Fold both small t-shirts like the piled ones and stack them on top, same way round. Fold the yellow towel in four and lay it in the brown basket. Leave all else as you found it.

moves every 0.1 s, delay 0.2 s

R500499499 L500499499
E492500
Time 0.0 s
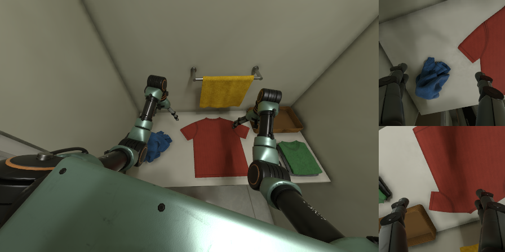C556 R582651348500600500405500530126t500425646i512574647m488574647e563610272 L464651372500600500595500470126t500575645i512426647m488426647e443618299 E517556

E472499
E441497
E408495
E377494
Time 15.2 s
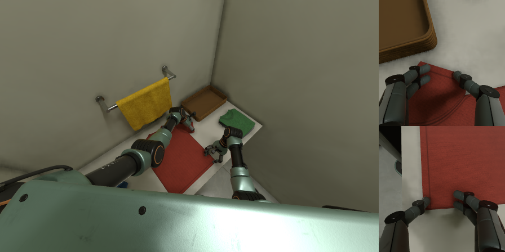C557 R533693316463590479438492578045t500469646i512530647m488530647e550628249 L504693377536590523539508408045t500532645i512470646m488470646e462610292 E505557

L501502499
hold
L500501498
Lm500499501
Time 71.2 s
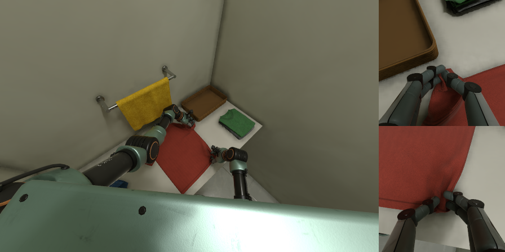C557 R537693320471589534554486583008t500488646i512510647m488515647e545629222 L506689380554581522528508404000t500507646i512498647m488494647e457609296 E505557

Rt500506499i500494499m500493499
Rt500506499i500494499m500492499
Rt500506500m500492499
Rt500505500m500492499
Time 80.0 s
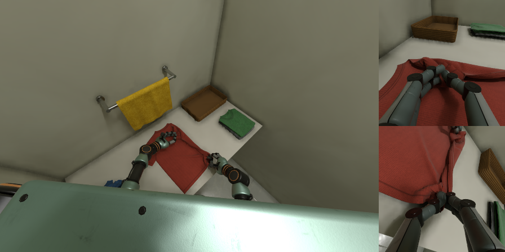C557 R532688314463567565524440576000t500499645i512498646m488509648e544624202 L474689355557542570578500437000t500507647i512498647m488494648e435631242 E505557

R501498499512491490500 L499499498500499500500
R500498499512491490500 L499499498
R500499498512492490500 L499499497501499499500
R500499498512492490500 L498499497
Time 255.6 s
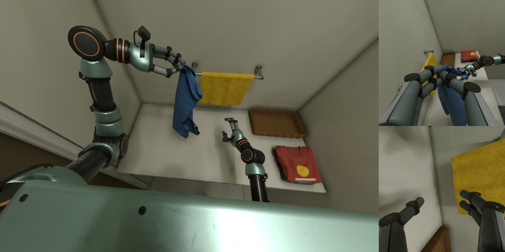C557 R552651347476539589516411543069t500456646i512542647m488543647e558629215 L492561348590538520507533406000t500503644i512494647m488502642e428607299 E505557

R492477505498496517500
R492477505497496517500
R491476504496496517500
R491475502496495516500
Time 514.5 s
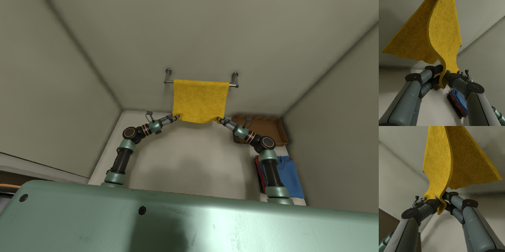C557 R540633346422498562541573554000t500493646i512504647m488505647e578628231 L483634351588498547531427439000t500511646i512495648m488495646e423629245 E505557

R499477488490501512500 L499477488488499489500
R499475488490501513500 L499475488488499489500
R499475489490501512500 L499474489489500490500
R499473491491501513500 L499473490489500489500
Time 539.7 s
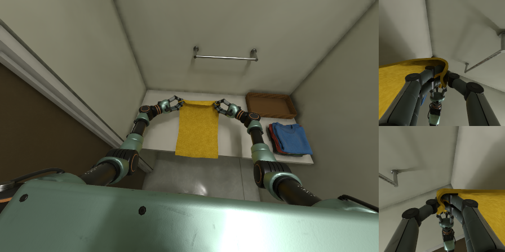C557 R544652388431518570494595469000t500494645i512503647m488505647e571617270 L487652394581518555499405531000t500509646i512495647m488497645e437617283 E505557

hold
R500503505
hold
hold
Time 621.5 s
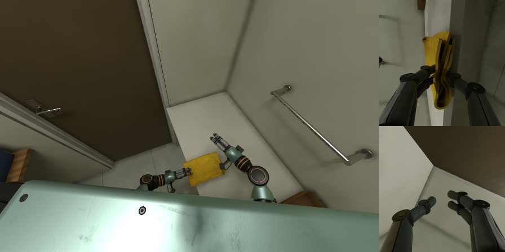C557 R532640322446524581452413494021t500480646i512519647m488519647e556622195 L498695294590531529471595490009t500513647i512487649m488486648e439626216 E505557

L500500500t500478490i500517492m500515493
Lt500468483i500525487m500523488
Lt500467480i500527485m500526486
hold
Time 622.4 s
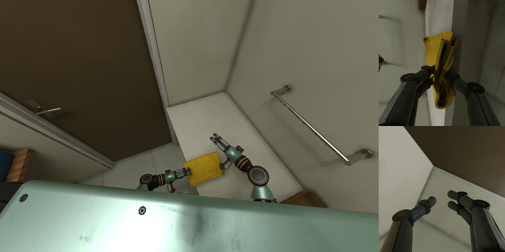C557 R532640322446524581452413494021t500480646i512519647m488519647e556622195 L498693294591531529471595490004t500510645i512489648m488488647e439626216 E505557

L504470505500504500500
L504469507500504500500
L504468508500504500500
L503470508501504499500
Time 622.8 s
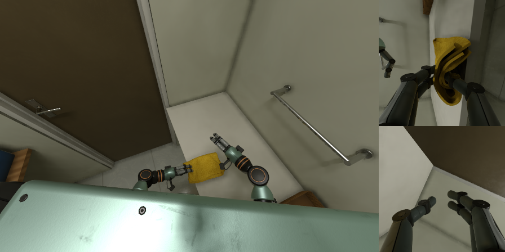C557 R532640322446524581452413494021t500480646i512519647m488519647e556622195 L500682296592531524470595492004t500510645i512489648m488488647e439625213 E505557

L503470508501504499500
L502470509500504500500
L502469510500503500500
L501470510500503499500
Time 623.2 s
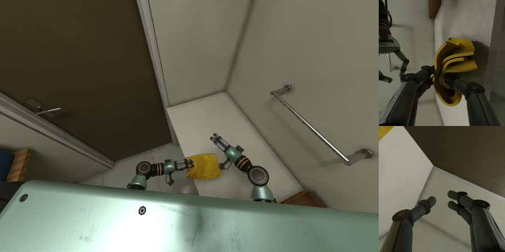C557 R532640322446524581452413494021t500480646i512519647m488519647e556622195 L501669299593531520470595494004t500510645i512489648m488488647e440625213 E505557

L500470510501503498500
L499471511501503499500
L498471512500502499500
L498472512500502499500
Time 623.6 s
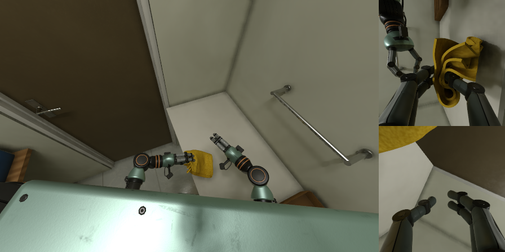C557 R532640322446524581452413494021t500480646i512519647m488519647e556622195 L501657303594530516470595495004t500510645i512489648m488488647e439626216 E505557

L497471513501502498500
L496472514501502498500
L496472515
L495473515500501499500
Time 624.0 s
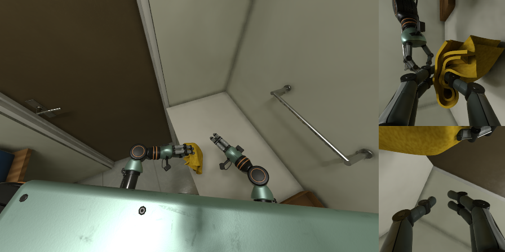C557 R532640322446524581452413494021t500480646i512519647m488519647e556622195 L501646309595529513472596496004t500510645i512489648m488488647e437627221 E505557

L494473515500501498500
L494473515501501498500
L494474515
R500499499 L493474516501501499500
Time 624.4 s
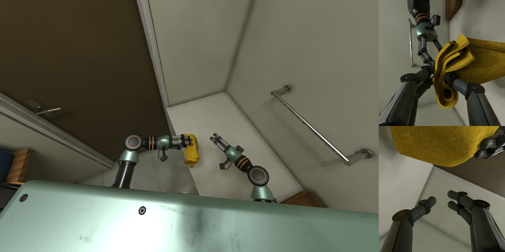C557 R532640322446524581452413494021t500480646i512519647m488519647e556622195 L498635315596527512473596496004t500510645i512489648m488488647e433629229 E505557

L493474516
L493475516500500499500
L493475516500500499500
L493475515
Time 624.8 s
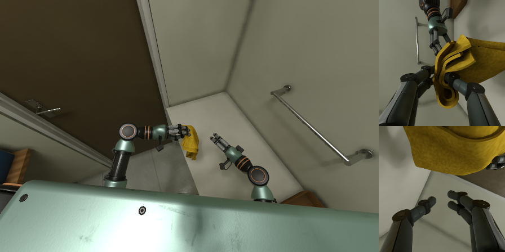C557 R532640321446524581452413494021t500480646i512519647m488519647e557622195 L496624322596526511474597497004t500510645i512489648m488488647e428630239 E505557

L494479512501500499500
L496485508
L498492504500500499500
hold
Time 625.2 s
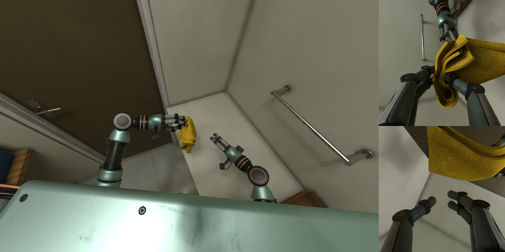C557 R532640321446524581452413494021t500480646i512519647m488519647e557622195 L493615328596525511475597498004t500510645i512489648m488488647e423629248 E505557

hold
hold
hold
hold
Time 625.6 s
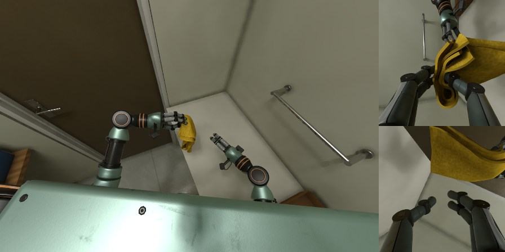C557 R532640321446524581452413494021t500480646i512519647m488519647e557622195 L493614329596524511476597497004t500510645i512489648m488488647e422628250 E505557

hold
hold
hold
hold
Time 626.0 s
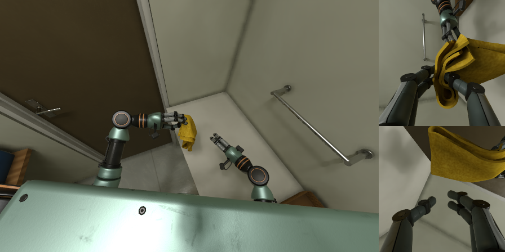C557 R532640321446524581452413494021t500480646i512519647m488519647e557622195 L493614329596524511476597497004t500510645i512489648m488488647e422628250 E505557

hold
hold
hold
hold
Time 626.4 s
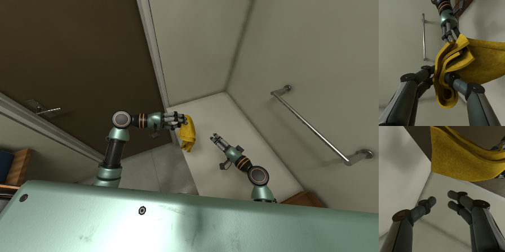C557 R532640321446524581452413494021t500480646i512519647m488519647e557622195 L493614329596524511476597497004t500510645i512489648m488488647e422628250 E505557

hold
hold
hold
hold
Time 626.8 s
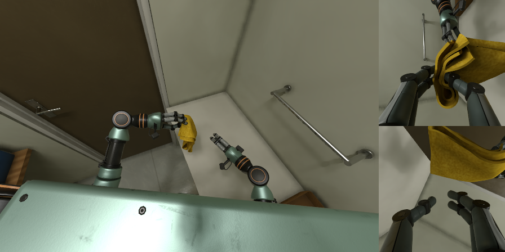C557 R532640321446524581452413494021t500480646i512519647m488519647e557622195 L493614329596524511476597497004t500510645i512489648m488488647e422628250 E505557

hold
hold
hold
hold
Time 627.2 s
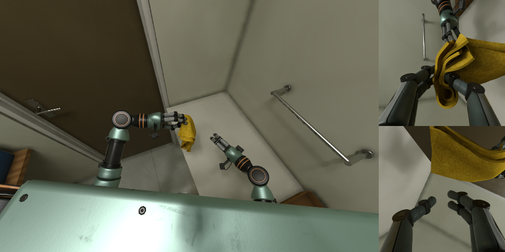C557 R532640321446524581452413494021t500480646i512519647m488519647e557622195 L493614329596524511476597497004t500510645i512489648m488488647e422628250 E505557

hold
hold
hold
hold
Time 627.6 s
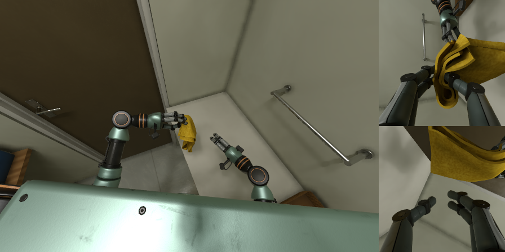C557 R532640321446524581452413494021t500480646i512519647m488519647e557622195 L493614329596524511476597497004t500510645i512489648m488488647e422628250 E505557

hold
hold
hold
hold
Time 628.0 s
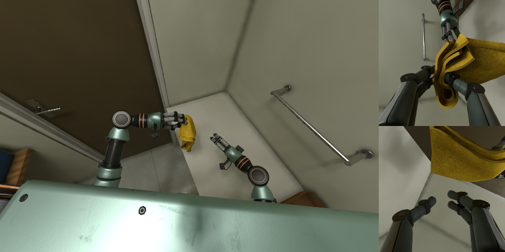C557 R532640321446524581452413494021t500480646i512519647m488519647e557622195 L493614329596524511476597497004t500510645i512489648m488488647e422628250 E505557

hold
hold
hold
hold
hold
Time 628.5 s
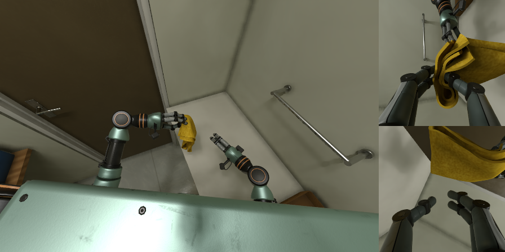C557 R532640321446524581452413494021t500480646i512519647m488519647e557622195 L493614329596524511476597497004t500510645i512489648m488488647e422628250 E505557

hold
hold
hold
hold
hold
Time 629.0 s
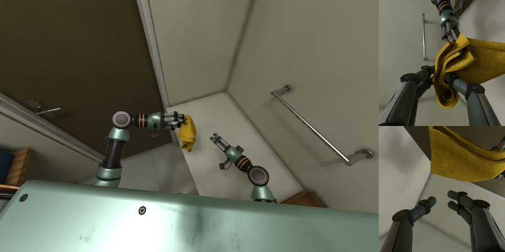C557 R532640321446524581452413494021t500480646i512519647m488519647e557622195 L493614329596524511476597497004t500510645i512489648m488488647e422628250 E505557

B500501495
B501504485
B502507472
B502511459
B503513447
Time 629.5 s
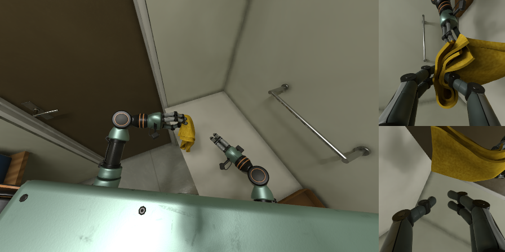C557 R532640322446524581452413494021t500480646i512519647m488519647e557622196 L493614329596524511476597497004t500510645i512489648m488488647e421628249 E505557

B504516437
B505518429
B504519424
B505519422
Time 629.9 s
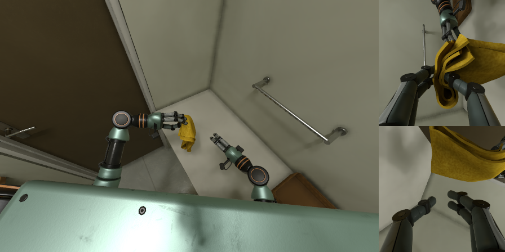C557 R532640322446524581452413494021t500480646i512519647m488519647e558622197 L493614329596524511476597497004t500510645i512489648m488488647e422628248 E505557

B505520420
B505520419
B505518425
B505517430
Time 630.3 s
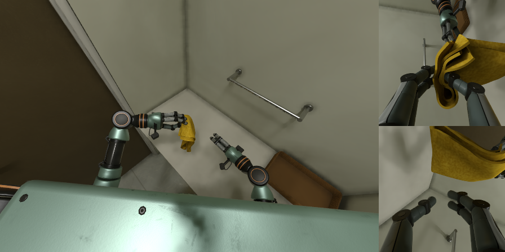C557 R532640322446524581452413494021t500480646i512519647m488519647e558622197 L493614329596524511476597497004t500510645i512489648m488489647e422628248 E505557

B504516437
B503513446
Lm500525487 B502510458
L501499498 B501507470
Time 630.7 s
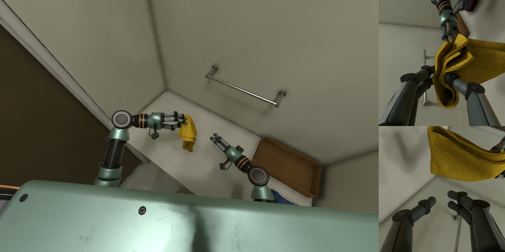C557 R532640321446524581452413494021t500480646i512519647m488519647e558622196 L493614329596524511476597497004t500510645i512489648m488489647e422628248 E505557

B501505483
B500502493
B500500492
B499500484
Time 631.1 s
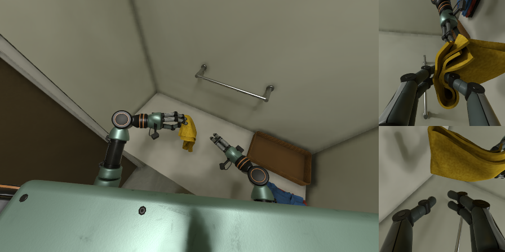C557 R532640322446524581452413494021t500480646i512519647m488519647e557622195 L493614329596524511476597497004t500510645i512489648m488489647e422628250 E505557

B499500474
B499500465
B499500455
B498501447
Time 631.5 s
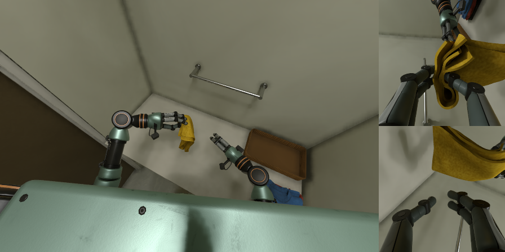C557 R532640321446524581452413494021t500480646i512519647m488519647e557622196 L493614329596524511476597497004t500510645i512489648m488489647e421628249 E505557

B498501440
B498501434
B497501428
B497501423
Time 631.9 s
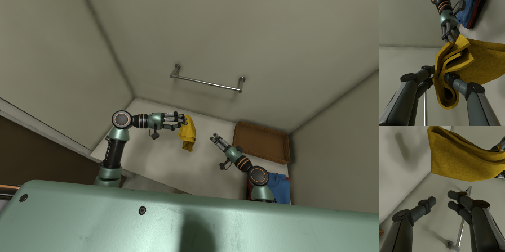C557 R532640321446524581452413494021t500480646i512519647m488519647e557622196 L493614329596524511476597497004t500510645i512489648m488489647e421628248 E505557

B497501419
B497501417
B497502414
B497502414
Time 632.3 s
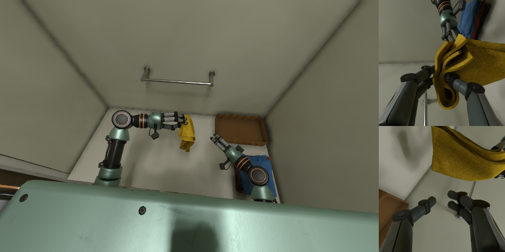C557 R532640321446524581452413494021t500480646i512519647m488519647e557622197 L493614329596524511476597497004t500510645i512489648m488489647e421628248 E505557

B497501416
B497501415
B498501418
B498501421
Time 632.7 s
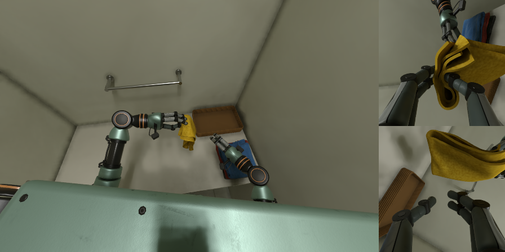C557 R532640321446524581452413494021t500480646i512519647m488519647e558622197 L493614329596524511476597497004t500510645i512489648m488489647e421628248 E505557

B497501426
B497501432
B498501440
B498501446
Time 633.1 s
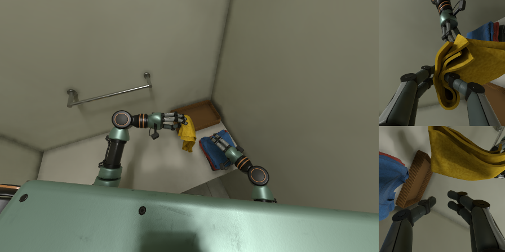C557 R532640321446524581452413494021t500480646i512519647m488519647e557622196 L493614329596524511476597497004t500510645i512489648m488489647e421628248 E505557

B498501454
B499501461
B499500470
B499500480
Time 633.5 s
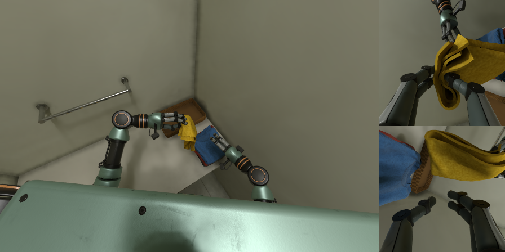C557 R532640321446524581452413494021t500480646i512519647m488519647e557622196 L493614329596524511476597497004t500510645i512489648m488489647e421628249 E505557

B500500490
hold
hold
hold
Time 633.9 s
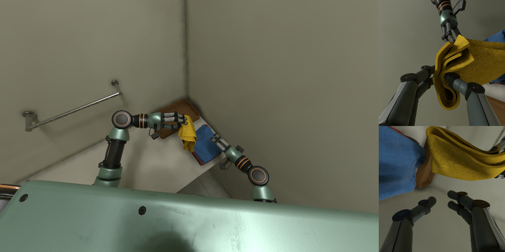C557 R532640322446524581452413494021t500480646i512519647m488519647e556622195 L493614329596524511476597497004t500510645i512489648m488489647e422628250 E505557

hold
hold
hold
hold
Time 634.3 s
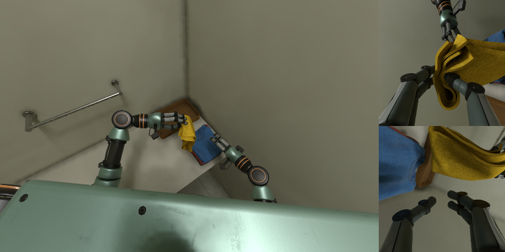C557 R532640321446524581452413494021t500480646i512519647m488519647e557622195 L493614329596524511476597497004t500510645i512489648m488489647e422628250 E505557

hold
hold
hold
hold
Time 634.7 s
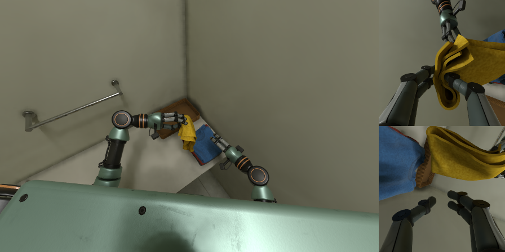C557 R532640321446524581452413494021t500480646i512519647m488519647e557622195 L493614329596524511476597497004t500510645i512489648m488489647e422628250 E505557

hold
hold
hold
hold
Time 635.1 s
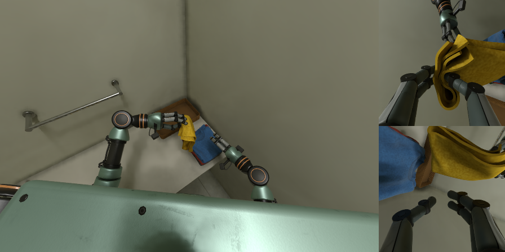C557 R532640321446524581452413494021t500480646i512519647m488519647e557622195 L493614329596524511476597497004t500510645i512489648m488489647e422628250 E505557

L499499505500498500500
L499498512500496500500
L498497519501493500500
L498497523501492499500
L497497526501491499500
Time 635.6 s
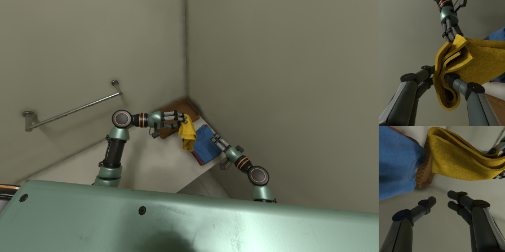C557 R532640322446524581452413494021t500480646i512519647m488519647e557622195 L493614331596524514476597496004t500510645i512489648m488489647e422628251 E505557

L497497526500491500500
L498498526500491500500
L499498526501491499500
L499498526501491499500
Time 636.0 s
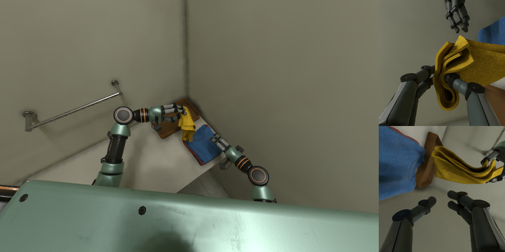C557 R532640321446524581452413494021t500480646i512519647m488519647e557622195 L492613342594523525477597494004t500510645i512489648m488489647e423628255 E505557

L499498526501491500500
L500499526501492500500
L501500526501492499500
L501501526500493499500
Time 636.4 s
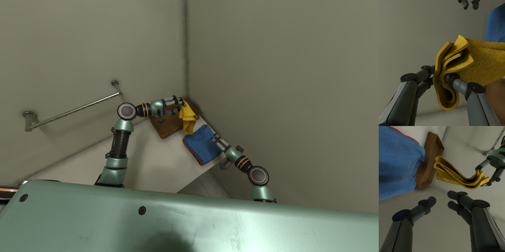C557 R532640321446524581452413494021t500480646i512519647m488519647e557622195 L491613354590522537479597492004t500510645i512489648m488489647e427628259 E505557

L502500527501493499500
L502501526501493499500
L503501526501493499500
L503502525501494499500
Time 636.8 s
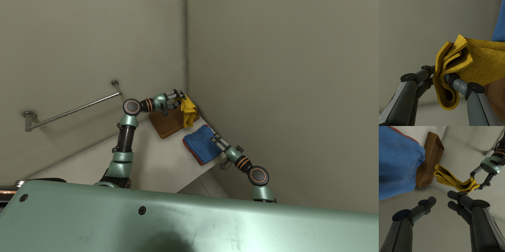C557 R532640321446524581452413494021t500480646i512519647m488519647e556622195 L492614366587521546482598491004t500510645i512489648m488489647e432627264 E505557

L503502526501494499500
L502503526500494499500
L502504526500495499500
L501506525501496500500
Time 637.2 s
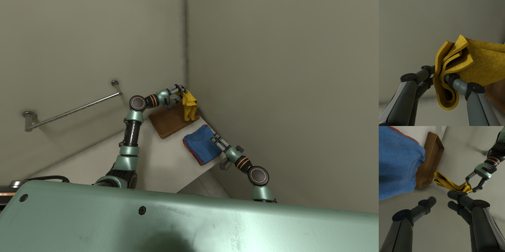C557 R532640321446524581452413494021t500480646i512519647m488519647e556622195 L493615377583519553484598490004t500510645i512489648m488489647e437626270 E505557

L500507526501496500500
L499509525500497500500
L498511524500498500500
L497513522
